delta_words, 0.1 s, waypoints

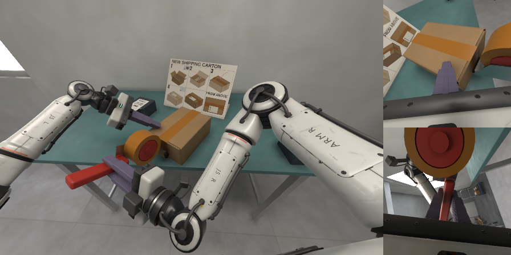R -225 304 198, -85 -2 52, -25 90 -37, 22. L -145 343 411, 74 65 19, 5 23 -97, 0. Base. Camera 1285, 0 65 76, 100 0 0

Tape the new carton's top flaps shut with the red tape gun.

R right 13 up 23 away 20 tipnear 5 tipleft 4 close 22 L down 7 tipnear 1 ccw 1 tipleft 1 B500500500
